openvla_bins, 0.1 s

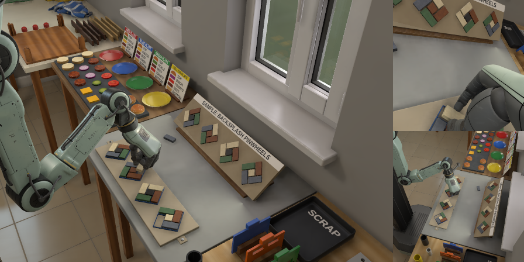R -186 110 1328, -27 73 63, 93 35 -1, 6, tips 19 38 148, 21 75 150, 8 53 82, -13 49 73. Base. Camera 930, 1 -80 -60

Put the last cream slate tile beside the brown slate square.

128 130 129 128 128 128 0 128 128 128 128 128 128 128 128 128 128 128 128 128 128 128
